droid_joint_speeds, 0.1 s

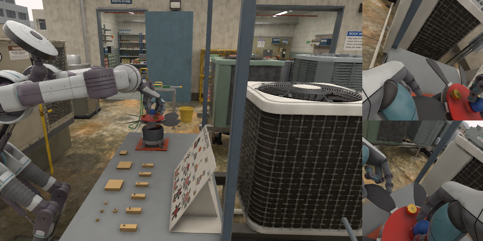R joints 133 20 -97 105 64 -73 77, 725 141 232, 0 1 -100, 97 25 0, 24, tips 22 34 153, 33 78 155, 9 80 154. L joints 126 69 -107 93 142 -46 21, 742 298 183, -30 -83 -47, -92 13 36, 46, tips 21 -13 153, 21 -101 155, 8 -56 79. Torso joints 376. Base. Camera 752 -1294 637, 10 94 -31, 99 -10 2

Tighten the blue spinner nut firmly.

[0.03, -0.50, -0.09, -0.35, 0.22, -1.18, 1.83, 0.92, 0.000, 0.000, 0.000, 0.000, 0.000, 0.000, 0.000, 0.000, 0.000, -0.05, 0.00, -0.01, -0.01, 0.02, 0.02, -0.04, 0.74, 0.000, 0.000, 0.000, 0.000, 0.000, 0.000, 0.000, 0.000, 0.000, 0.025, 0.000, 0.000, 0.00]
